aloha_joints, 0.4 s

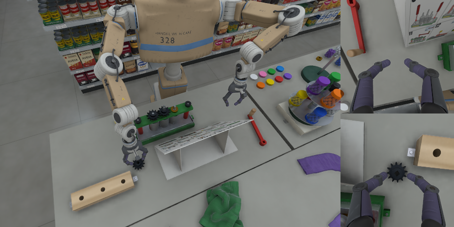R joints 87 17 -126 43 -46 18 -156, 574 -304 61, 24 6 -97, 26 -97 1, 45, tips 0 -31 146, 0 31 147. L joints 110 34 -124 118 -60 -7 -102, 386 249 147, 19 -1 -98, -4 -100 0, 31, tips 0 24 146, 0 -23 146. Torso joints 594. Base. Camera 885 -230 944, -52 14 -84, 20 98 3
[1.917, 0.586, -2.159, 2.061, -1.051, -0.120, -1.776, 0.25, 0.000, 0.024, 0.146, 0.000, -0.023, 0.146, 1.515, 0.303, -2.197, 0.758, -0.803, 0.310, -2.731, 0.35, 0.000, -0.031, 0.146, 0.000, 0.031, 0.147, 0.594, 0.000, 0.000, 0.000]

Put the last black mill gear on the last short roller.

[1.917, 0.586, -2.159, 2.061, -1.051, -0.120, -1.776, 0.25, 0.000, 0.024, 0.146, 0.000, -0.024, 0.146, 1.416, 0.235, -2.238, 0.600, -0.737, 0.367, -2.738, 0.36, 0.000, -0.030, 0.147, 0.000, 0.030, 0.147, 0.594, 0.000, 0.000, 0.000]
